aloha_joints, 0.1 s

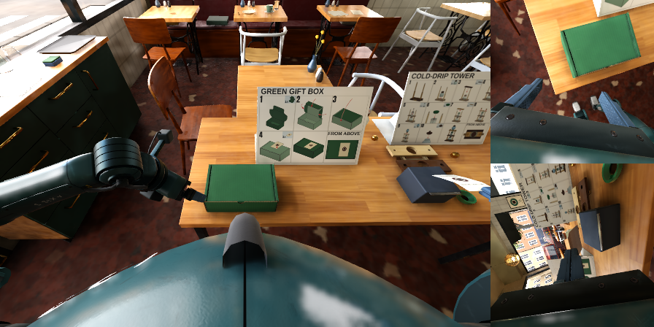R joints -34 47 41 78 -56 37 13, 377 -653 173, 94 0 -34, -34 -1 -94, 0. L joints 46 56 -62 135 -129 82 41, 379 160 195, 35 -19 -92, -49 -87 -1, 108. Torso joints 474. Base. Head 0 50. Camera 106 0 618, 64 0 -77, 0 -100 0
[0.802, 0.975, -1.074, 2.354, -2.254, 1.424, 0.718, 0.98, -0.589, 0.828, 0.711, 1.368, -0.980, 0.640, 0.235, 0.00, 0.474, 0.000, 0.000, 0.000, -0.001, 0.872]

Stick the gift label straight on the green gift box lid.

[0.802, 0.976, -1.074, 2.354, -2.254, 1.423, 0.718, 0.98, -0.663, 0.802, 0.693, 1.513, -1.016, 0.533, 0.303, 0.00, 0.474, 0.000, 0.000, 0.000, -0.001, 0.872]
